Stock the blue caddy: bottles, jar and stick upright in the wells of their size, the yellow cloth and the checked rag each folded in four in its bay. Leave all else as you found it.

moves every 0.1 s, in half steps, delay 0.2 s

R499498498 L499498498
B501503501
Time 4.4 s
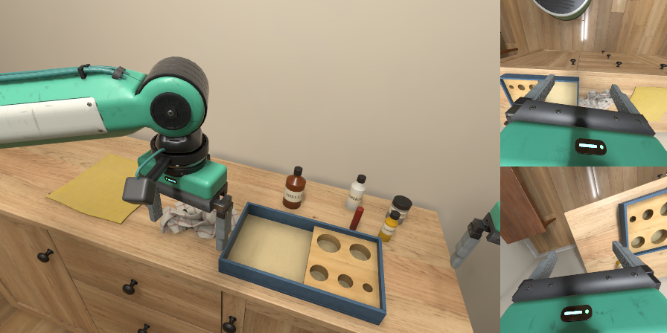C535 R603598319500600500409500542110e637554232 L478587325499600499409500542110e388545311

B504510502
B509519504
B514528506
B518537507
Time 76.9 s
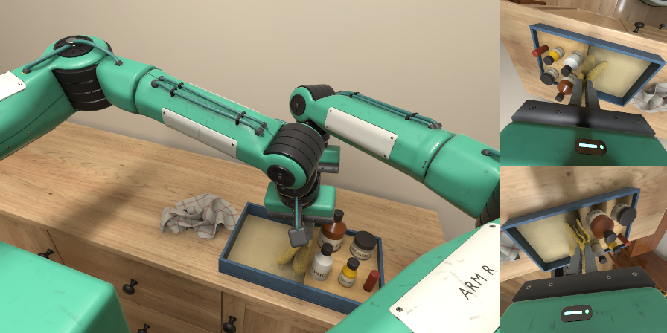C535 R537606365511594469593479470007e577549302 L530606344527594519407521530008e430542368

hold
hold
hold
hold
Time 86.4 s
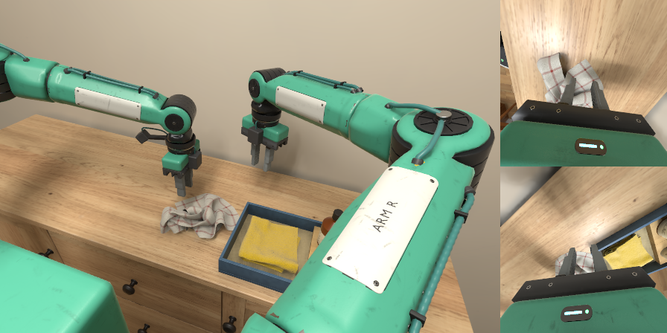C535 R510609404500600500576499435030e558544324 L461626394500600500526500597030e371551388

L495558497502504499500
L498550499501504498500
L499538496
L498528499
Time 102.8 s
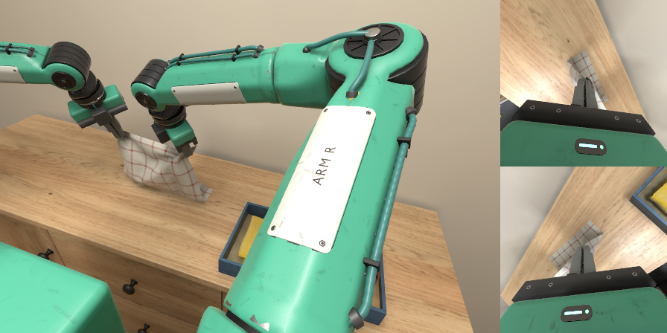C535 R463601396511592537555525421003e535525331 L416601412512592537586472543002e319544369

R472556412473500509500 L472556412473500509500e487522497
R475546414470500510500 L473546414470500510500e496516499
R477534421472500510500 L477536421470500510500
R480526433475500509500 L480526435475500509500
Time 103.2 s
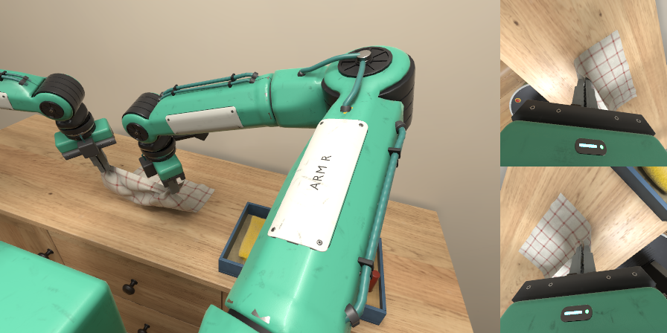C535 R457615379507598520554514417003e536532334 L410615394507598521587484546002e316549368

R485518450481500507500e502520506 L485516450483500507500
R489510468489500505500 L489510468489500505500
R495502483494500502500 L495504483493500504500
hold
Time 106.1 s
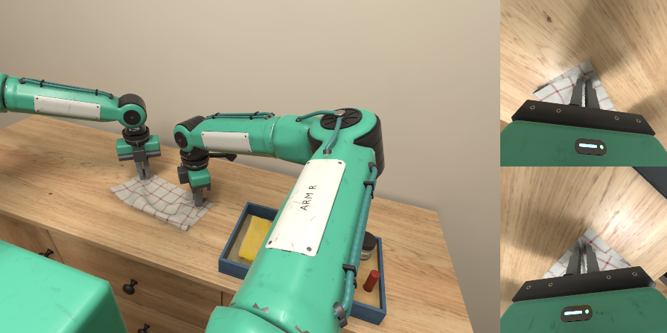C535 R468639397500600500538500408022e536553340 L425638420500600500595500532018e342559384

hold
hold
hold
hold
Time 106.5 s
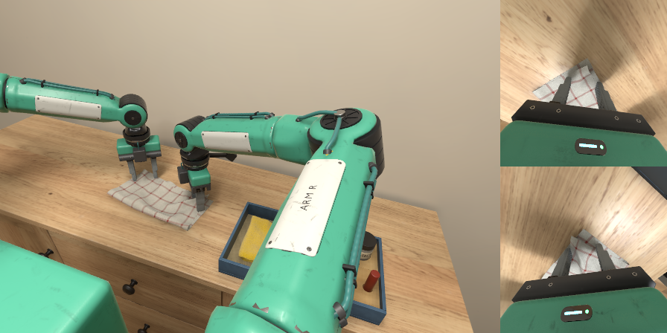C535 R468639397500600500538500408049e536553340 L425639420500600500595500532048e343559384

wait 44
R501494498 L501486498499494498500
R501484498 L501462496498482499500e499482498
R499472498 L502452491498472499500e497478497
R496464501 L504458484498466499500e497482497
R491464505501498502500 L505472480497464497500e499488498
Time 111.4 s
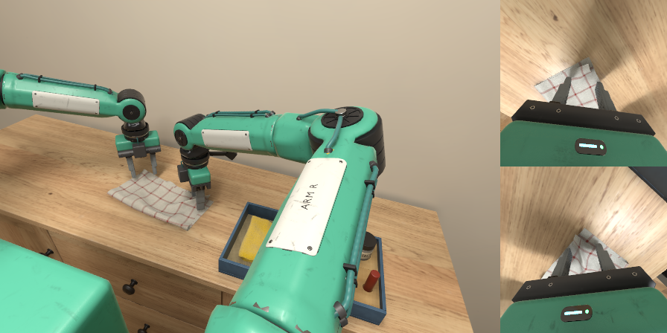C535 R468637397500600500538500408049e536553340 L425634420501600499592500540048e342558383

R487470506499494502500 L505482480497462497500
R487478506497488505500 L507490480495458497500
R486484508495482505500 L508492475495452495500
R482488509494478508500 L512494466495442495500
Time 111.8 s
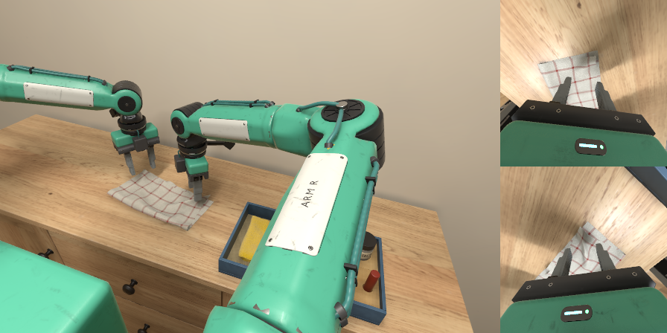C535 R466630398499600499541499409049e535550339 L426629416503600498577499564048e341554382

R476492511494474508500 L513494457494430493500e488494495
R471492514494472508500 L516494450495420491500e490490494
R469492515492470508500 L514494451497416490500e483492492
R467494515492468510500 L514494453497414490500e486494493
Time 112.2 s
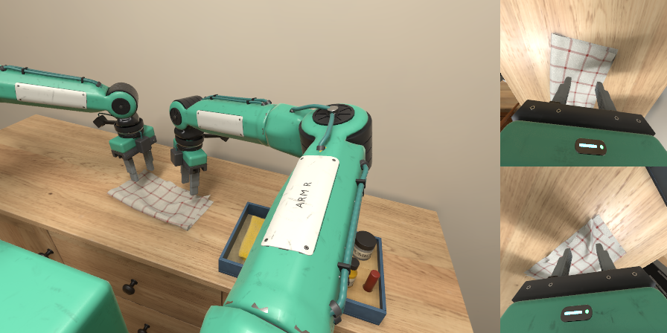C535 R462628401494600494557498418049e533553341 L428628409509600497540500592048e338554381

R469494517492470510500 L516494452499414490500e490490494
R471494516494472508500 L516494450499414490500e499486496
R473496514494472508500 L514494453501414489500
R475494513496476507500 L513494455504418491500
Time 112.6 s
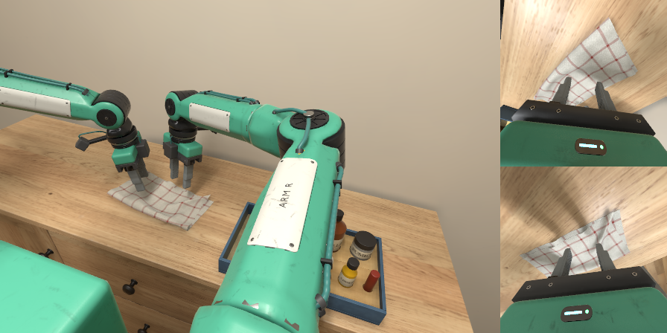C535 R455627405490598485574497433049e525557345 L432627399516599505477499597048e335551379

R478496512496480507500 L509496458504424493500
R484496509497484505500 L509496464505434495500
R489496505497486503500 L509496471503448495500
R490496503497488503500e472504505 L506496478501462496500e518492506
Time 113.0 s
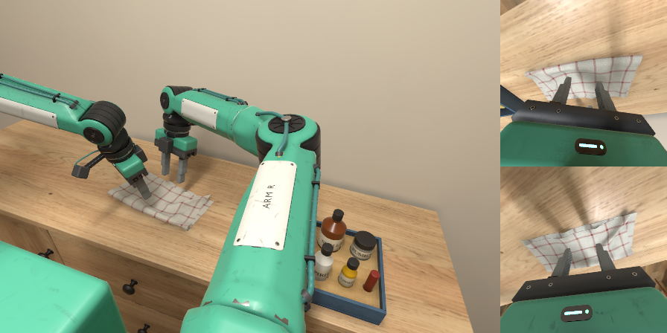C535 R449626408488597480584499446049e517561348 L434626390515597518427499568048e336548379

R492498502499492502500 L502498485501476498500
R494498502501496502500 L502498491502486499500
hold
L501498498500498500500
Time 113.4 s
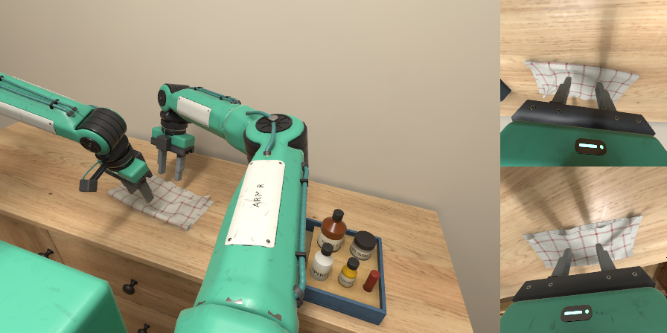C535 R447626409488597477588500453049e512561349 L435626386512597523412500548048e339547381

hold
hold
R499520498500496500500 L504522501500498500500
R500542500500494500500 L508546506500494500500
R498552501500494500500 L508554508500494500500
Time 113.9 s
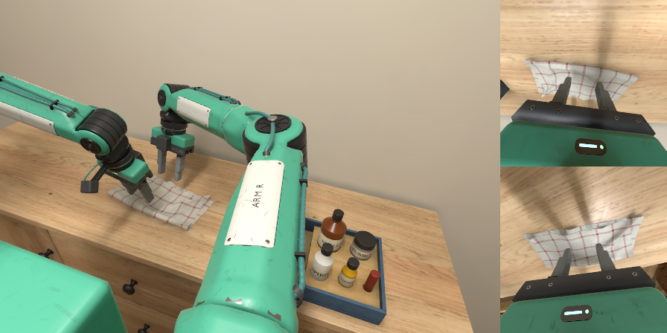C535 R447626409488597477588500453049e512562349 L435626386512596523411500546048e340547381

R500544500 L508548506500496500500
R499534496500498500500 L504536501
R501522498e488512501 L501526498e505512505
R501512498 L501514498e505504503
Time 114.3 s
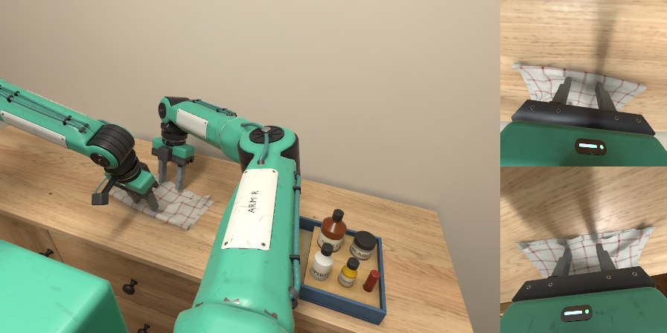C535 R447636410489596476590500457049e510568349 L436636388511597523410500543048e343553383

hold
hold
hold
R501506498500500500490 L501506498498500501490
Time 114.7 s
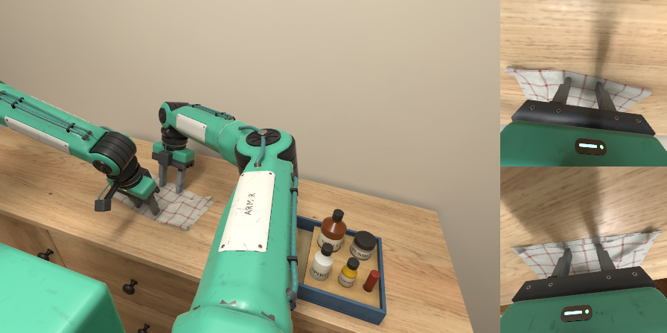C535 R446638410489597477590500457048e509569349 L436639388511596524410500543048e344554384

R501506498500500500490 L501506498500500500490
R501506498500500500490 L499506498500500500490
R501506498500500500490 L499506498500500500490
R501506498500500500490 L499506498498500501490
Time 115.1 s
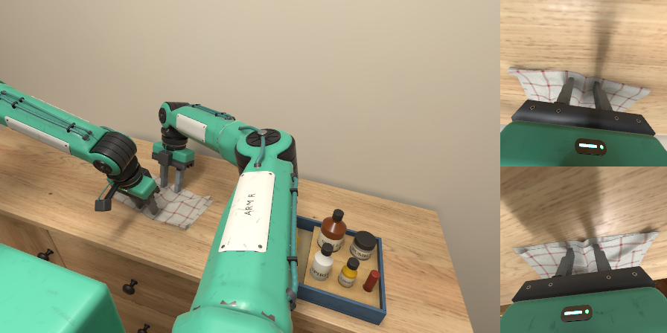C535 R446638410489597477590500457039e509569349 L436639388511596524410500543039e344554384

R501506496500500500490 L501506496498500501490
R501506496500500500490 L501506496500500500490
R501506498500500500490 L501506498500500500490
R503506497498500501491 L499506498498500501492
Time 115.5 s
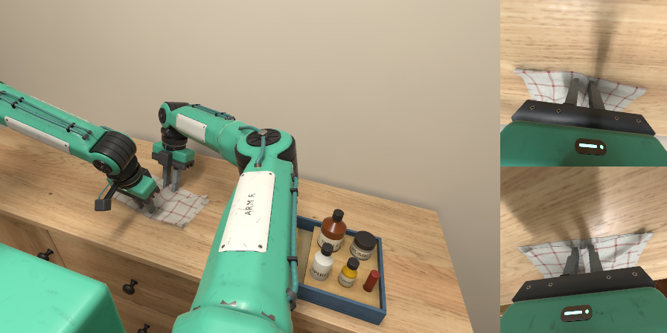C535 R446638410489597477590500457019e509569349 L436639388511596524410500543016e344554384

R501506498498500501495 L499506498498500501495
R501506498500500500495
hold
hold
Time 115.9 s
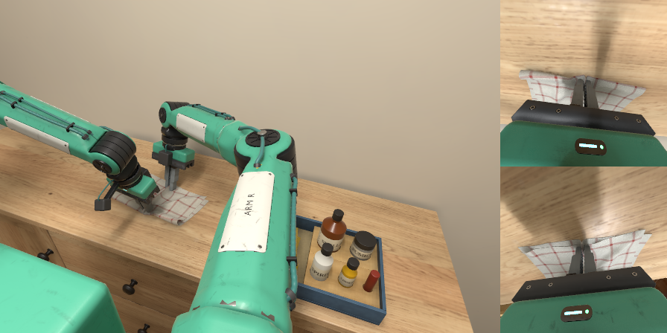C535 R446638410489596476590500457005e509569349 L436639388512597523410500543004e344554383

hold
R501508498500500500490
hold
hold
hold
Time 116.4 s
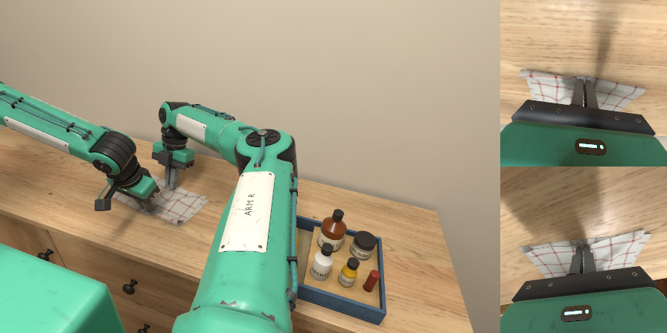C535 R446638410489597476591500457004e509569349 L436639388511597524410500543004e344554384

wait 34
R501480498503500497500 L501480498504500499500
R503450495509500495500 L501448496510500497500
R506414492512500497500e527440493 L506412490512500497500e491452488
R512390484512500497500e530428490 L512390482512498497500e496438486
R524386473512494497500e541428483 L527386470512494497500e516436491
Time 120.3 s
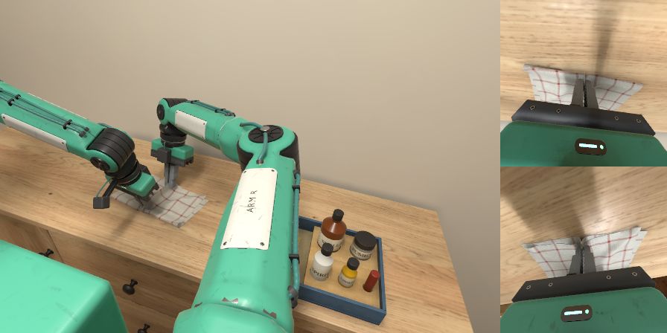C535 R446634410490597479591500458004e510566349 L436635389512596527410500543004e343552383

R533396462509490495500e551434476 L542398458509490495500e542438495
R552420455505490497500e563446471 L561420449505488497500e569448502
R567442449503490497500e574462466 L574442445504490499500e591458507
R586468444501492498500e587478460 L588468441502494499500e610470508
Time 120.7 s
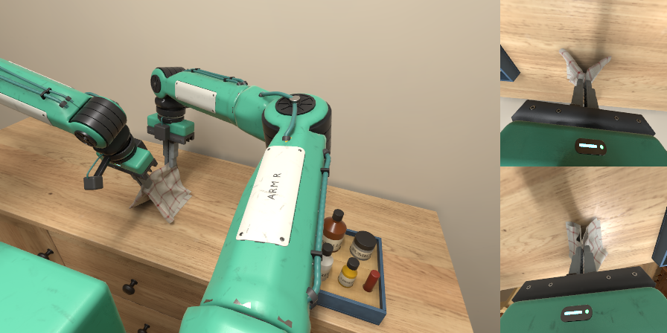C535 R451612405493599487592501461004e520550345 L442612383514593535408499539004e346538381

R598486441500494500500e595490452 L599488438500496500500e624482508
R604496441498496501500e597498445 L606498439500496500500e631490502
R606500440498496499500e592502442 L608500438499496498500e630494492
R606502440498496499500e589504437 L606502439499496498500e626500485
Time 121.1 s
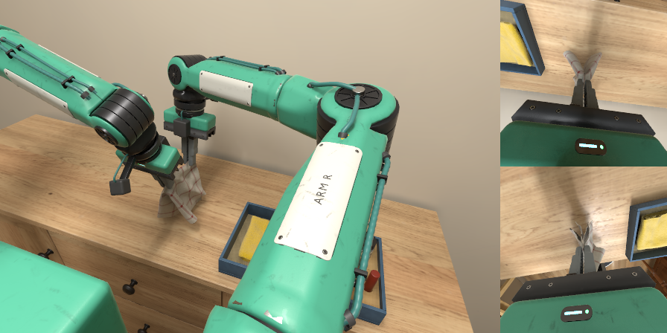C535 R468604394495599489594501467004e539543336 L460604372513592537406499534004e369531382

R605506443499496498500e583508432 L606506440e625508479
R607516451e579516431 L606518447e620520476
R606528457e571522433 L606528455498500499500e613526472
R604542462494500493500e554522446 L604542462494500491500
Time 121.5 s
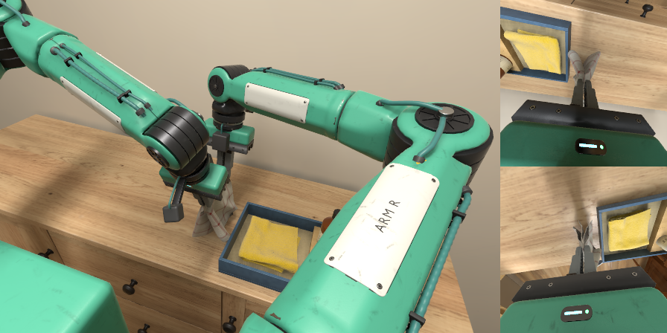C535 R490605382496599488595500469004e558544322 L483605360512592538405499531004e397530379

R601552467491502488500e537522461 L596552466490502486500
R586556473486502485500e523522477 L582556472485502483500
R572556476483502484500e511522493 L570556475483502484500
R557554481484500488500 L556554479484502488500
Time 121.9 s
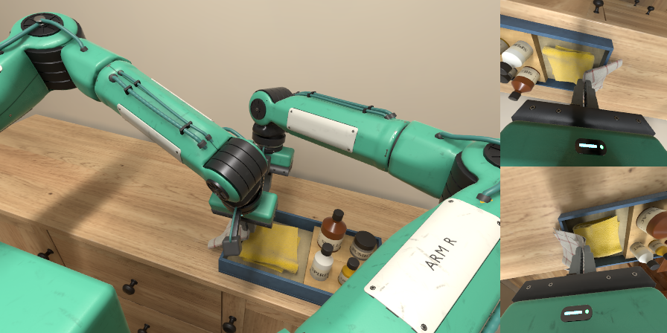C535 R513613374500599485595496469004e571548310 L506613351515593534405504531004e418537374

R547550483487500491500 L545550484485502492500
R541548485488500493500 L538546486488502493500
R536544488490500494500 L532544489490502494500
R527534491495500495500 L525534491493502496500
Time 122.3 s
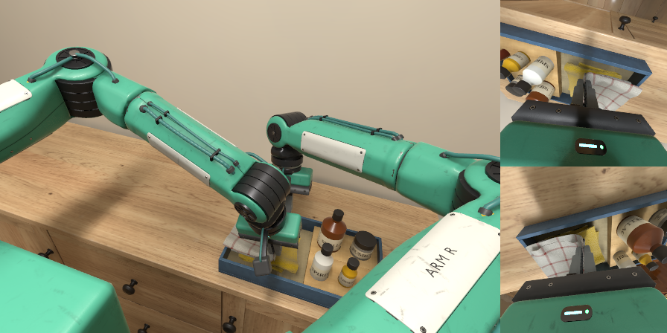C535 R526625370508596474594484469004e574552308 L519625347523594524406516530004e426549373

R517522493 L515524494497500495500
R507510496499500498500 L505512497
hold
R500502500 L498502501
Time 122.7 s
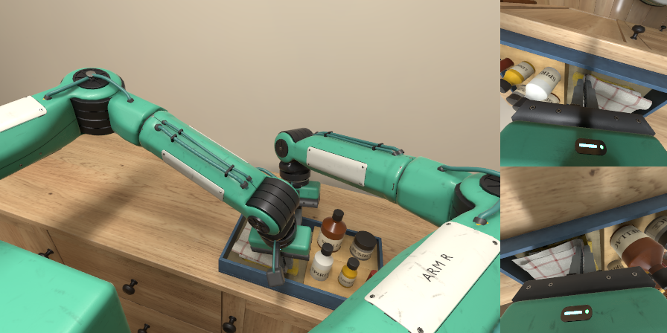C535 R532632368510595469593480470004e575556308 L525632345526595519407520529004e429556372

hold
hold
hold
R499500498499500498522 L496500499500502500522
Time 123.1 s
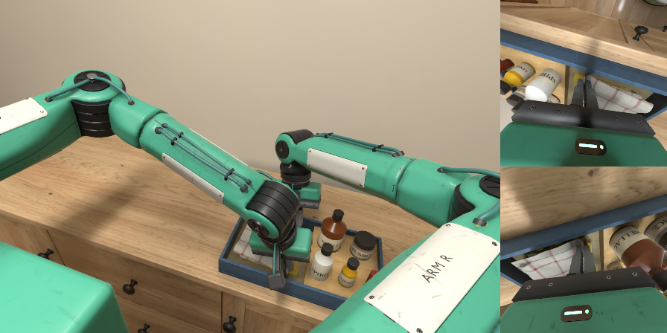C535 R532633368510594469593480470004e575557308 L525633345527594519407521529004e429557372

hold
hold
hold
hold
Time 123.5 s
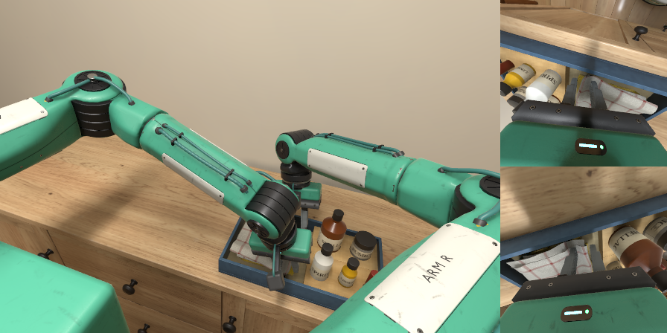C535 R533633367511594469593479470026e575557308 L525633345527594519407521530026e430557372

hold
R496494501 L496492501
R490472503e493482506 L490470503e492482502
R480444503 L483442505e479464508
R462414504503500503500 L464414505501500504500e470450510
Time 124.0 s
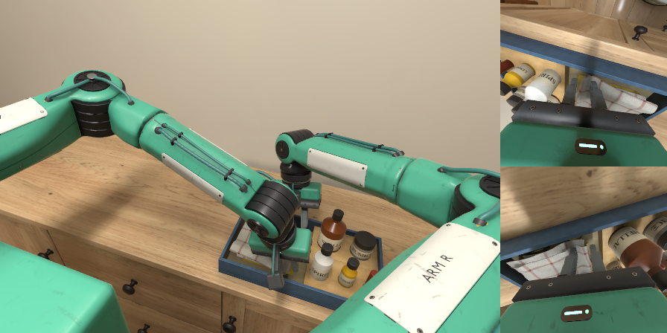C535 R533632368511594469593479470026e574556308 L525632345527594519407521530026e429557372

R444398507504500507500 L446400506502500508500e459440511
R427402505503500512500 L427402505503500512500e451436511
R417412506504500514500 L415412506504500515500e449440510
R413418507504500515500 L413418507507500517500e448440506
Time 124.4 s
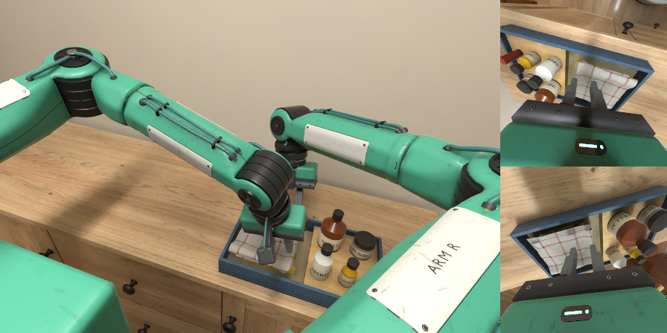C535 R526616369508595470594482470026e572548309 L518616346525595519406518530026e423546374

R416424504504500515500 L419426505507500517500
R432436502504500514500 L430438502504498514500
R447452502503500512500 L445452502503498512500
R463468502502500508500 L461466502503500510500
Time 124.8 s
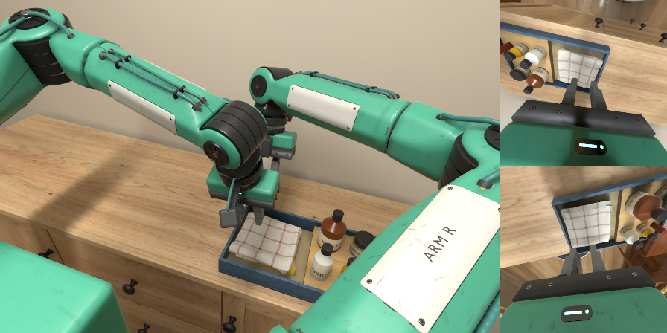C535 R508599370498596473595493469026e568542312 L501599347514596523405507531026e411533375

R475480500502500506500 L475478500
R487488499 L487490499
hold
R498498499
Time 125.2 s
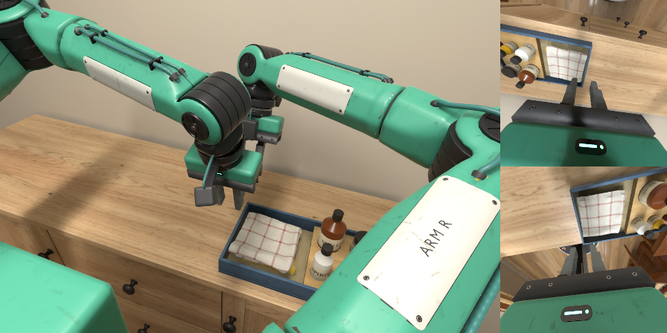C535 R500591370492596475595500470026e566540314 L492591348508597525405500531026e406528375

hold
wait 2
R496500499 L496498499
R494500500 L494498500
R494498500
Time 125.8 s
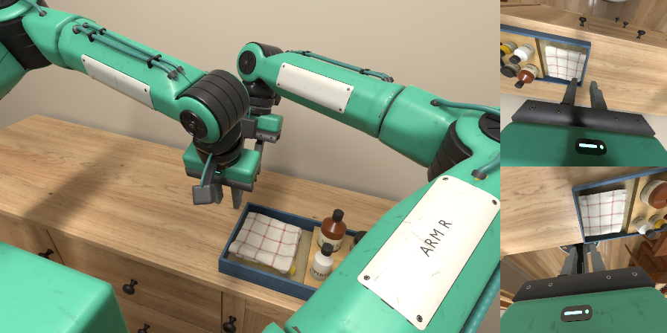C535 R499591370492596475595500470026e565540314 L492591348508597525405500531026e406528375

hold
hold
hold
hold
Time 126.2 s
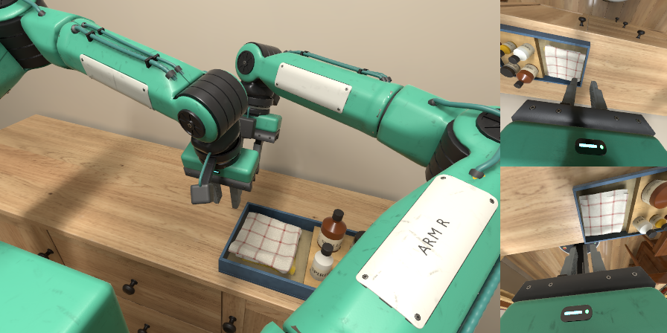C535 R499591371492596475595500470026e565540314 L492591348508597525405500531026e405528376

hold
hold
hold
hold
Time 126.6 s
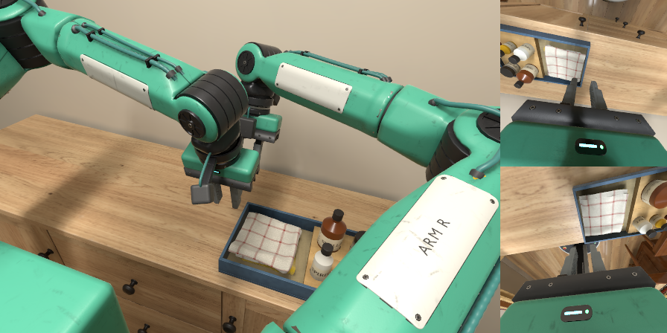C535 R499591371492596475595500470026e565540314 L492591348508597525405500531026e405528376

hold
hold
hold
hold
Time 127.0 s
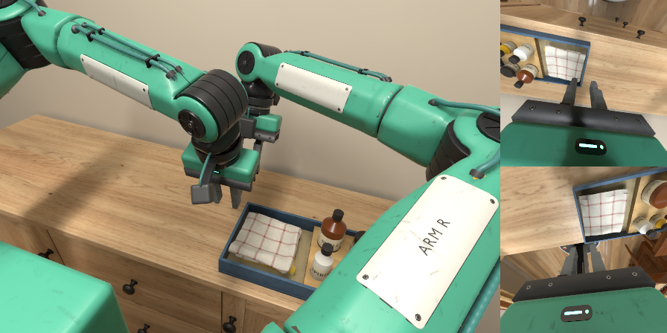C535 R499591371492596475595500470026e565540314 L492591348508597525405500531026e405528376

done
